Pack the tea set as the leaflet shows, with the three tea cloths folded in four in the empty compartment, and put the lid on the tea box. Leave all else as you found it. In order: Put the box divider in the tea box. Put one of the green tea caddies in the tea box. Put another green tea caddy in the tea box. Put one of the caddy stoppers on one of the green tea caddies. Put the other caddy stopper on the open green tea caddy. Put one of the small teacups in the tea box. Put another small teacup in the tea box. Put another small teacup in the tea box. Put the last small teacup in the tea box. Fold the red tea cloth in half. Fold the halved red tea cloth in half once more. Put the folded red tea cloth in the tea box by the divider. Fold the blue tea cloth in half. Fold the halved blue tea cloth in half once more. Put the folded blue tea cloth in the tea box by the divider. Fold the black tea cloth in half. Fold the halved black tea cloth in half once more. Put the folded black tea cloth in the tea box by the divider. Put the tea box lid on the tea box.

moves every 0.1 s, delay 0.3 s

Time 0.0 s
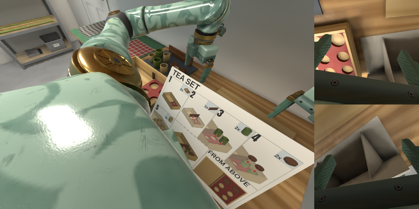C553 R588577282501600500535500406110e591529210 L541587355500600500534499406110e470547365 E570553

hold
E490501
E465505
E431509
E400514
E383516
E384516
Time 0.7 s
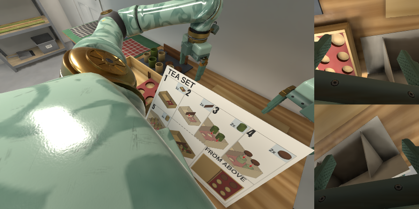C554 R582577292501600500545499411110e593528221 L526586358500600500545499411110e455547361 E563554

E405512
E440508
hold
hold
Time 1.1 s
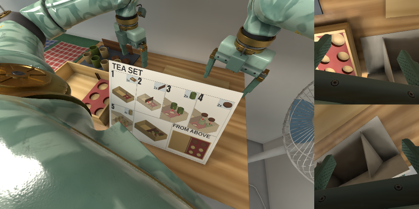C558 R545576322501600500581499442110e588527264 L466585356501600500581499441110e402546326 E536557

hold
hold
hold
hold
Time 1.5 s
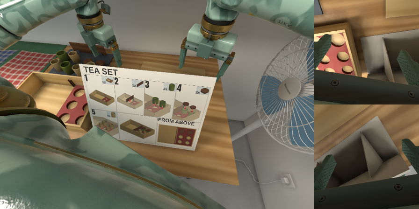C558 R536576326501600501587499450110e584527273 L453585352501600500586499450110e393546315 E530558

E502498
E516482
E541454
E573419
E600388
E617370
E619368
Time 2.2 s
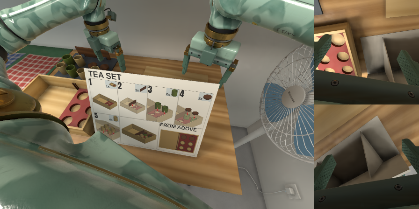C552 R544577322501600500582499443110e587529264 L464587355501600500581499442110e401547323 E535552

E606382
E580411
hold
hold
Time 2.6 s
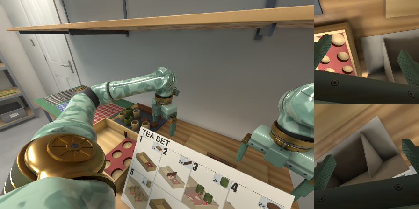C522 R581588290501600500547499412110e593539219 L525597356500600500546499411110e454558357 E562522

hold
hold
hold
hold
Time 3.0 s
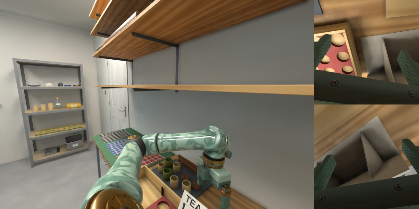C509 R592593272501600500527499404110e589544201 L551603349500600500526499403110e482563365 E575508

hold
R500497500 L500499500500502500500
R500494499 L501499501500504500500
R501489499 L503498502500507500500
R501484498 L505497503500510500500
R500481496 L507496504500513500500
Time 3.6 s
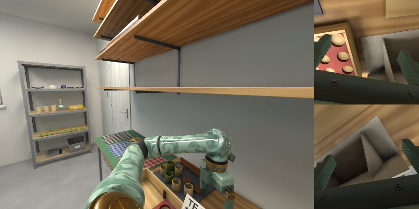C508 R592592272501600500526499404110e588544200 L552602349500600499524499403110e483563365 E575508

R499481493 L507496505500515500500
R494484485 L507496504500516500500
R489487476 L507496505500516500500
R485492467500501500500 L507496505501516500500
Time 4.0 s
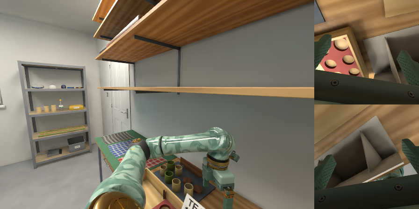C508 R593586271501600500526499404110e588539199 L554601350500600499508499400110e486565365 E575508

R483496461500502500500 L507496504501516500500
R482499457500503501500 L507496504500515500500
R483499456500505501500e505496458 L508496505500515500500
R484500455499506501500e502497458 L508496505500516500500
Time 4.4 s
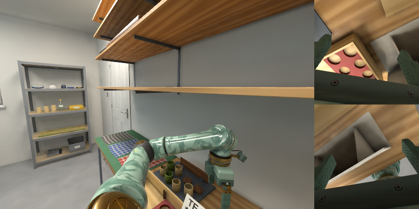C508 R588582260502600500525500403110e591534186 L558600353500600500484500401110e490566365 E575508

R484501455499507501500e499496458 L507496505500516500500e508500499
R485501454499508501500e496496457 L507496505500516500500e507499499
R485501455500508501500 L507496505501515499500e505496500
R486502459500507501500 L507496505501515499500e506497500
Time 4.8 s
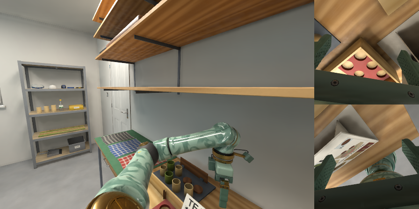C508 R581582242501600500519500402110e591532168 L561598355500600499462499408110e494567364 E575508

R488501465499505501500 L507496505500516500500e508497499
R492500475499504501500 L508496505500516500500e508496499
R495500484499503501500 L507496505500515500500e505494500
R497501492 L506497504500514500500e505495500
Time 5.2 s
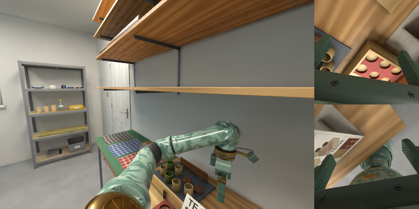C508 R575582224501600501508501400110e589532152 L564597357500600500442500419110e497566364 E575508

L506497504500512500500
L504497503501508500500
L502498502501505500500
hold
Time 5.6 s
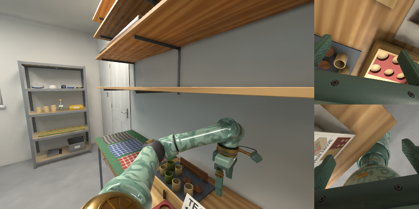C508 R574583218500600500505500400110e587532147 L567595359500600500425500433110e499564364 E575508

L500499500500501499500
hold
hold
hold
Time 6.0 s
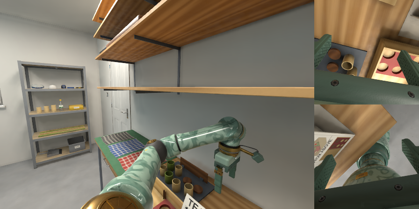C508 R574583218500600500505500400110e588532148 L568595360500600500421500439110e500564364 E575508

B495504500
B487510500
B478516500
L496499501 B471522501
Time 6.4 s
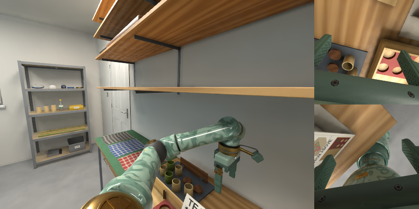C508 R573583218500600500505500400110e587532148 L568595360500600500421500439110e499564364 E575508

B466526501
B464527500
B465526500
B469524500
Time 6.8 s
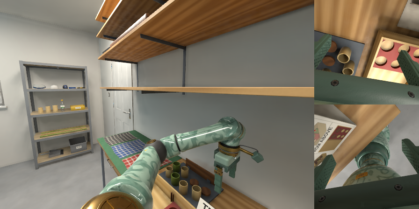C508 R574583218500600500505500400110e588532148 L568595360500600500421501439110e500564364 E575508

B475520500
B482514500
B491507500
B497503500
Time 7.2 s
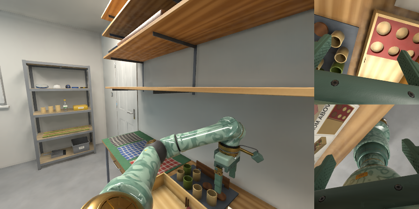C508 R574582218500600500505500400110e588532147 L568595360501600500421501439110e500565364 E575508

B498506500
B495512500
B492518500
B490523501
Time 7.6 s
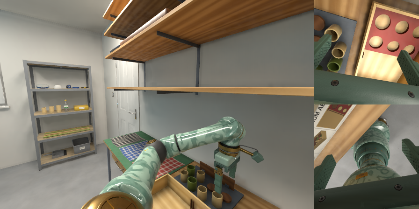C508 R573583218500600500505500400110e587532148 L568595360500600501421500439110e499565365 E575508

B489528501
B487532500
B485536500
B483540500
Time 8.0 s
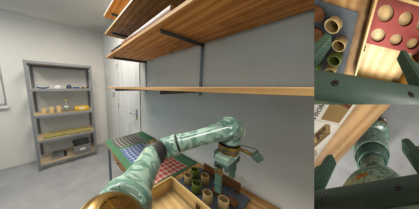C508 R574583218500600500505500400110e588532148 L568595360500600500421501439110e500565364 E575508

B482543500
B481545500
B481546500
R499499500 B481546500
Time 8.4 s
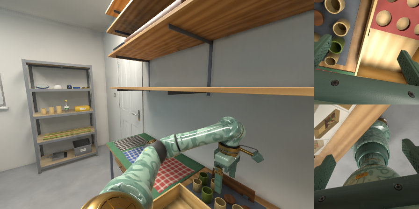C508 R574583218500600500505500400110e588532148 L568595360500600500421501439110e500565364 E575508

B481546501
B481545501
B482544500
B482542500
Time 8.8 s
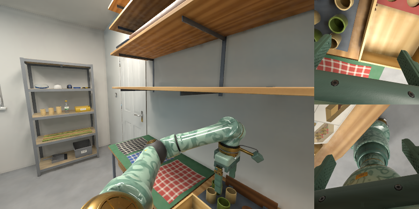C508 R574582218500600500505500400110e587532148 L568595360500600500421501439110e500564364 E575508

B483539500
B485535500
B487532500
B489527500
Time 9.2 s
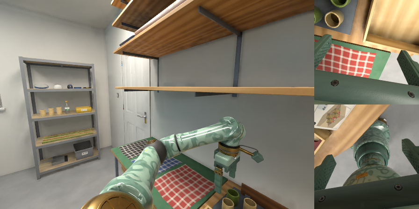C508 R574582218500600500505500400110e588532147 L568595360500600500421500439110e500564364 E575508

B491522500
B493517500
B495511500
B498505500
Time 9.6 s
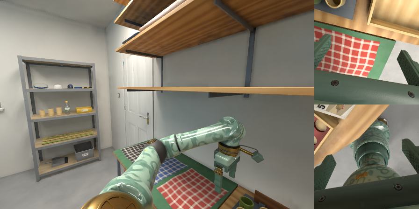C508 R574582218500600500505500400110e588532147 L568595360500600500421500439110e500564363 E575508

hold
hold
hold
hold
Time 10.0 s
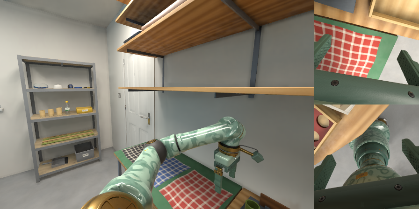C508 R574582218500600500505500400110e588532148 L568595360500600500421501439110e500564364 E575508

hold
hold
hold
E489509
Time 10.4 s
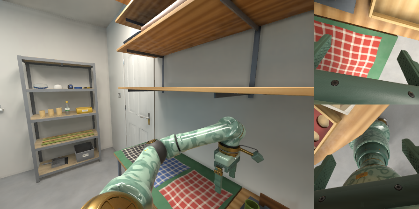C508 R574582218500600500505500400110e588532147 L568595360500600500421501439110e500564364 E575508

E464529
E429556
E396583
E374600
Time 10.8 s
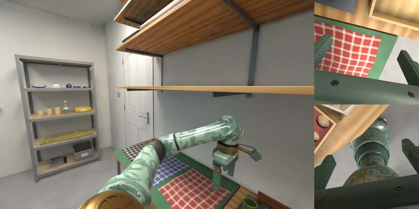C510 R574582221500600500509500400110e591531151 L563594362500600500424501435110e494564363 E572510

E367607
E376599
E401579
E437550
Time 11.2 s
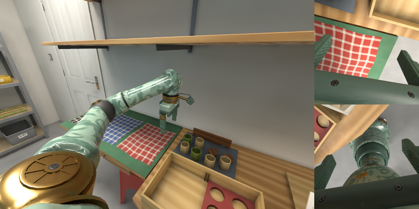C532 R570574254500600500554500416110e617523200 L495586375500600500462501408110e434556344 E545532

hold
hold
hold
hold
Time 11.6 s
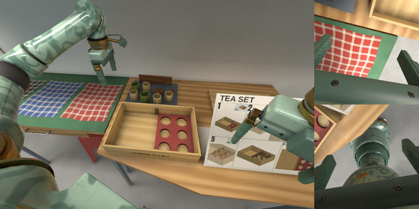C548 R557568277500600500579500439110e620517242 L447581365500600501495501400110e399550316 E526547

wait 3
B502502497
B507505491
B512509484
B516512478
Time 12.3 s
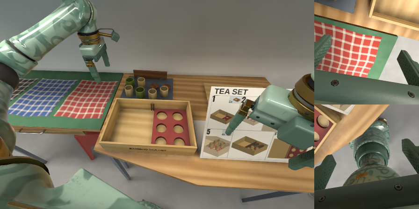C548 R557568278500600500580500440110e620517244 L445581365500600501496501400110e398550316 E525548

B520515473
B523517469
B525519466
B526519465
